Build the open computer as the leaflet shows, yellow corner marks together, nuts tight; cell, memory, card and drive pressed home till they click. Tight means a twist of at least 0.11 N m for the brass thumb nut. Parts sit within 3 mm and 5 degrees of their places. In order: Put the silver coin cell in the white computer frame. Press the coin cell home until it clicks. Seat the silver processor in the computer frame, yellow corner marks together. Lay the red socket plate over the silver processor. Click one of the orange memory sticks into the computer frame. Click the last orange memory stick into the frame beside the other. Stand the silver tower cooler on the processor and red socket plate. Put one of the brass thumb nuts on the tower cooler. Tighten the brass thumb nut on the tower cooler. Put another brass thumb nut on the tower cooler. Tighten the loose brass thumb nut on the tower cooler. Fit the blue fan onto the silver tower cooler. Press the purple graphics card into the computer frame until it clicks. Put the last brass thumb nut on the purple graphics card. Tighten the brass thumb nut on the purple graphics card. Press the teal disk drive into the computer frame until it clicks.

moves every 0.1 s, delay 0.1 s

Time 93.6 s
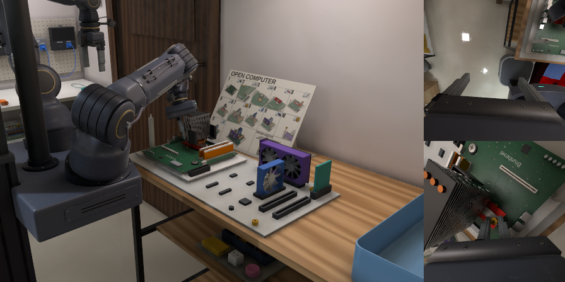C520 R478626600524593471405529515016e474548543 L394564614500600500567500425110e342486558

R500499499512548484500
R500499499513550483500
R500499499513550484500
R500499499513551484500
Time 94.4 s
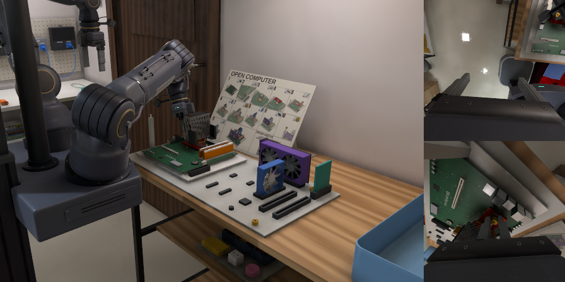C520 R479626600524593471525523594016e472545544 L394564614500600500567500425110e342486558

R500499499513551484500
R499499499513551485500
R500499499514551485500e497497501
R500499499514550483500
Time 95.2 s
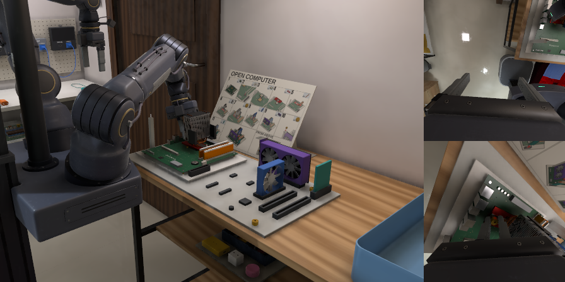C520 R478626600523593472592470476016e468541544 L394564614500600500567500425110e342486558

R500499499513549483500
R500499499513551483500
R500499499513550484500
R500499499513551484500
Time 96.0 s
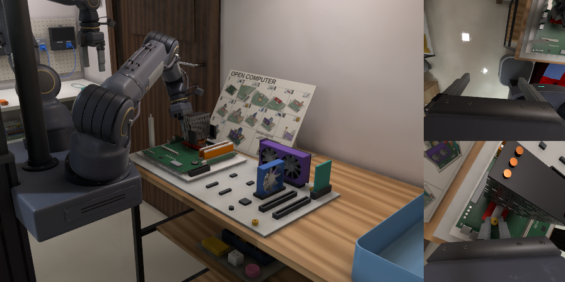C520 R479626600524593471464481409016e462538546 L394564614500600500567500425110e342486558

R500499499508530491500
R500499499503510497500
hold
hold
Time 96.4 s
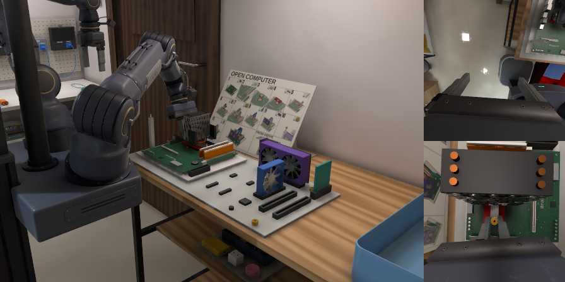C520 R479626600525593471432496427015e459538546 L394564614500600500567500425110e342486558

R500499499500499500510
R500499499500499500508
hold
hold
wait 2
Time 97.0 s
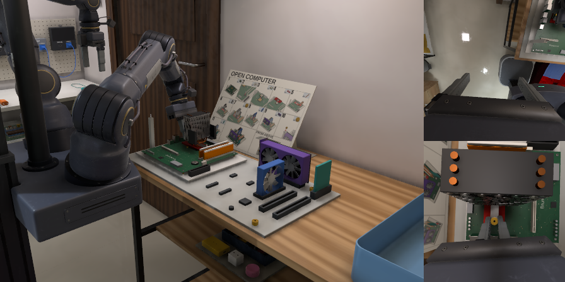C520 R479626600525593472432496427015e459538546 L394564614500600500567500425110e342486558

hold
hold
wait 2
R499500499499497501500
R500500499494479507500
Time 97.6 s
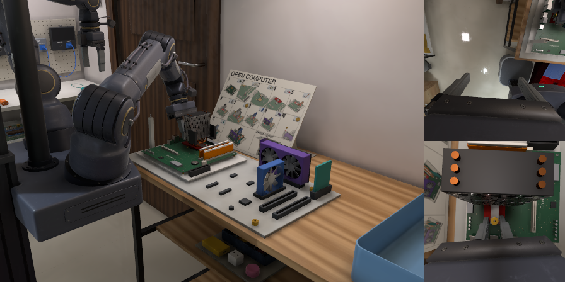C520 R479626601525593471432496426023e459538546 L394564614500600500567500425110e342486558

R500500499490460513500
R500499499488452515500
R499499498487450515500
R500499498487450515500e511505499
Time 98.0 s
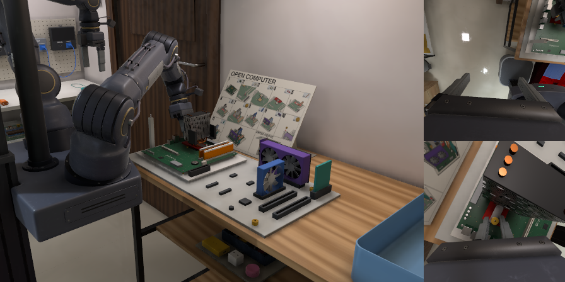C520 R478626601524593472478477405023e461538546 L394564614500600500567500425110e342486558

R500499499487450515500
R500500499487451515500
R500500499487449516500
R500499499487449516500
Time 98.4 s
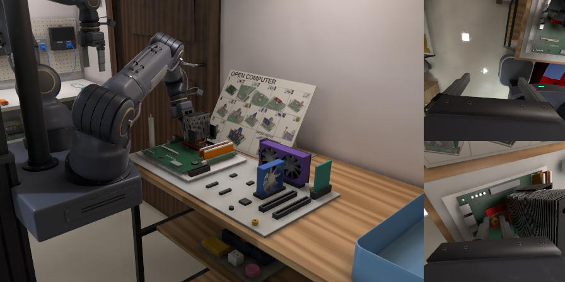C520 R478626601525593472553463424023e465540545 L394564614500600500567500425110e342485558

R500499498487450515500
R500499498487451515500
R500499499486449515500
R500499499487449515500
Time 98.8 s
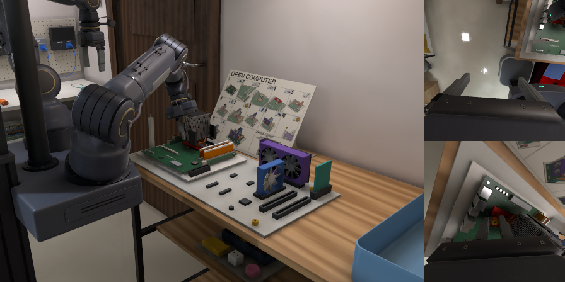C520 R478626600524593472596473491023e468541545 L394564614500600500567500425110e342485558

R500500498487450516500e508507499
R500499499487451515500
R500499499487450515500
R500499499487449515500
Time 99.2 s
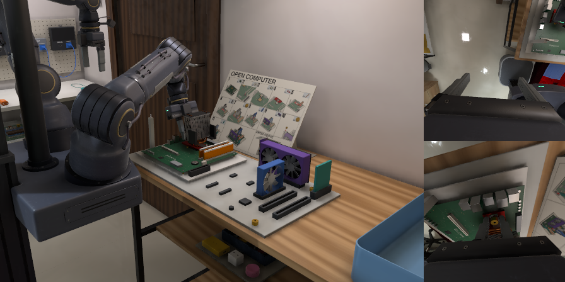C520 R478626601524593471570504571023e471544544 L394564614500600500567500425110e342485558

R500499498487451515500
R500499498487451515500
R500500499487450516500e506508499
R500500499487449516500
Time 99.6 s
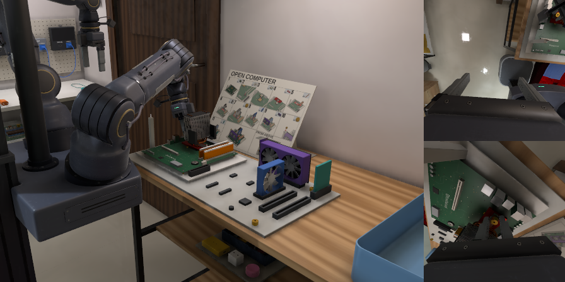C520 R479626600524593471511527596023e472545544 L394564614500600500567500425110e342485558

R500499499487450515500
R499499499487450515500
R499499499487450516500
R500499499487449516500
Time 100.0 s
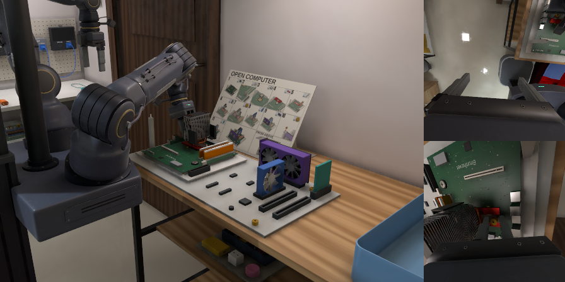C520 R478626601524592471437538568023e473547544 L394564614500600500567500425110e342485558

R501500498488453515500
R500500498493471509500
R500499499
hold
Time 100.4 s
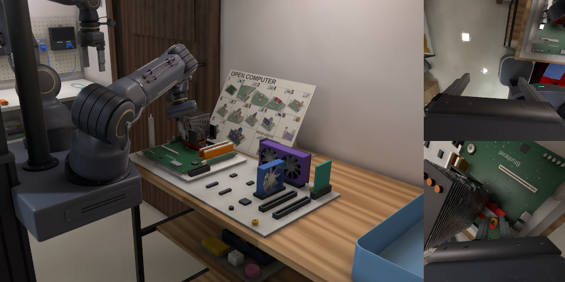C520 R478626600524593471404528508023e475548543 L394564614500600500567500425110e342485558

R500499499500500500477
hold
hold
hold
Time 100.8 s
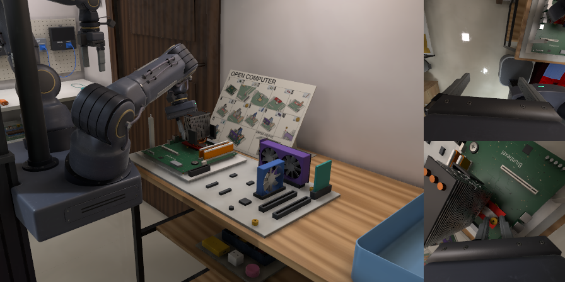C520 R479626601524593471404528508018e474548543 L394564614500600500567500425110e342485558

hold
hold
R500499499501504499500e501503500
R500499499506521493500
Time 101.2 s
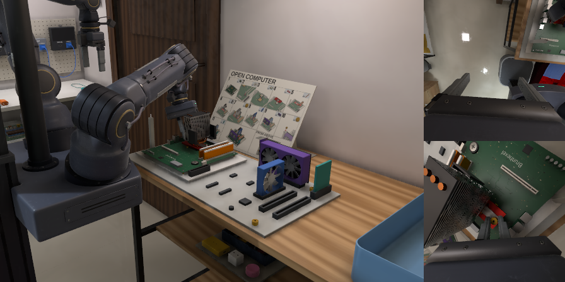C520 R478626601524593471404528509016e475548543 L394564614500600500567500425110e342485558

R500499499510540487500
R500499499512549484500
R500499499513550483500e497499501
R499499499513549483500
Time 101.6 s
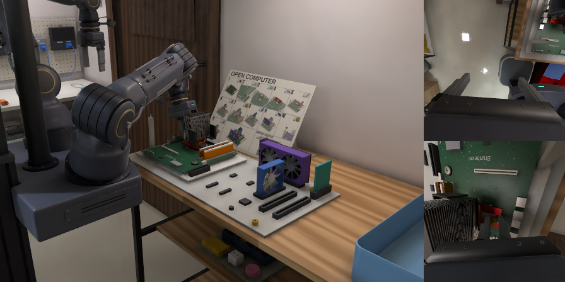C520 R479626601523593471433537564017e474547543 L394564614500600500567500425110e342485558

R499499499513550484500
R499499499513551485500
R499499499514551484500
R499499499514550484500
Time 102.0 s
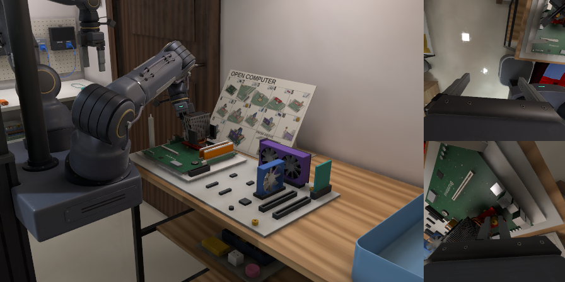C520 R479626600524593471506528596016e473546544 L394564614500600500567500425110e342486558

R499499499513549485500
R499499499513549485500e497499501
R499499499513550485500
R500499499513551485500
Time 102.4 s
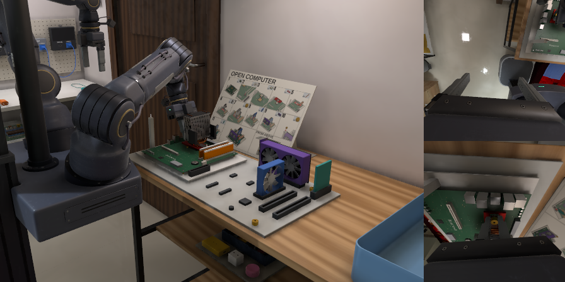C520 R479626600525593472574501567015e471544544 L394564614500600500567500425110e342486558

R500499499514550484500
R500499499514550483500
R500499499514549483500
R500499499514551483500
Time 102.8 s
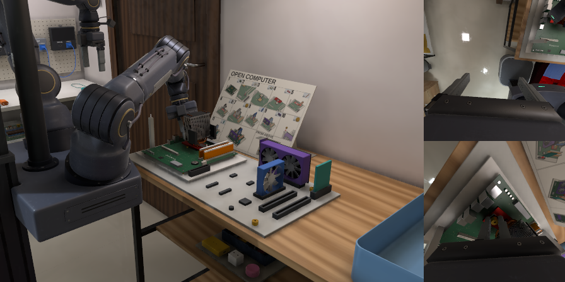C520 R478626600523593471597475496016e469542545 L394564614500600500567500425110e342486558

R500499499513551483500e493498502
R500499499512550483500
R500499499513550483500
R500499499513549484500
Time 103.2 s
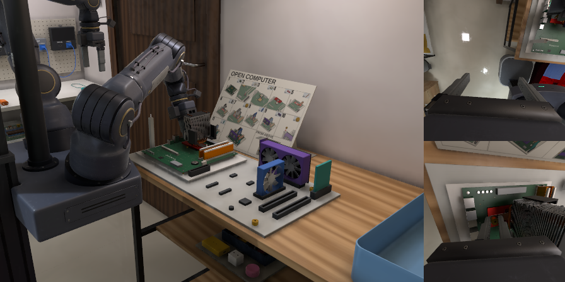C520 R478626600524593471557463427017e466540545 L394564614500600500567500425110e342486558

R500499499513550484500
R500499499513550484500e494500502
R500499499514551484500
R500499499514551484500
